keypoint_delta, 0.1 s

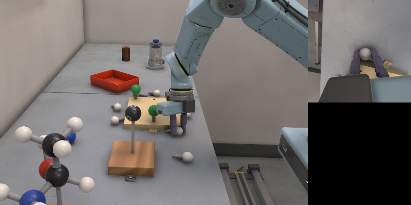R 96 458 934, 4 98 -18, -84 -6 -55, 24. Base. Camera 475, 1 37 93, 100 -3 0

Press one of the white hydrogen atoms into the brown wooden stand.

R501496499477500487518502514 B500500500
